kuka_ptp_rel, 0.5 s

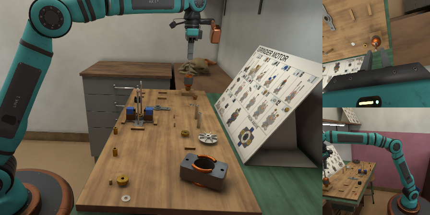R joints -41 22 65 0 92 29, 684 532 197, 1 0 -100, -21 98 0, 23. Camera 807 -484 357, -22 90 -38, 97 25 2

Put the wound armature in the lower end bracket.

PTP_REL {A1 0.09, A2 0.03, A3 0.01, A4 0.00, A5 -0.02, A6 -0.09}
